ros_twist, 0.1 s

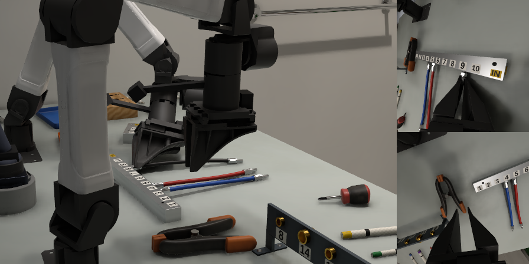R 266 -209 919, -2 0 -100, 7 100 0, 21. L 258 70 820, -30 -63 -71, -9 76 -64, 10. Camera -97 -1124 1278, 36 88 -30, 93 -37 2

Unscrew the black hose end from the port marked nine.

right_twist: {linear: {x: 0.000, y: 0.000, z: 0.000}, angular: {x: 0.00, y: 0.00, z: 0.00}}
right_gripper: {position: 0.021}
left_twist: {linear: {x: 0.000, y: -0.004, z: 0.004}, angular: {x: 0.79, y: 0.07, z: -0.01}}
left_gripper: {position: 0.000}
